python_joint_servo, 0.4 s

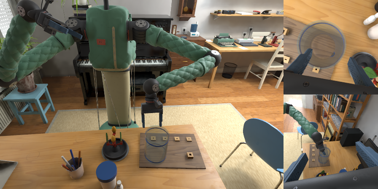R joints 58 39 -26 131 -90 69 -19, 608 -57 685, 26 89 -37, 91 -11 39, 110. L joints 64 63 -80 123 -128 77 69, 695 303 235, 38 4 -92, 10 -99 0, 82. Torso joints 791. Camera 1322 227 840, -84 2 -55, 2 100 2
right.servo_j([1.018, 0.681, -0.460, 2.285, -1.572, 1.209, -0.340])
right.gripper.move(0.110)
left.servo_j([1.122, 1.095, -1.390, 2.148, -2.238, 1.338, 1.207])
left.gripper.move(0.082)
torso.move(0.791)

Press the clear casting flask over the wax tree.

right.servo_j([1.018, 0.681, -0.459, 2.284, -1.571, 1.209, -0.341])
left.servo_j([1.121, 1.132, -1.379, 2.129, -2.216, 1.309, 1.158])
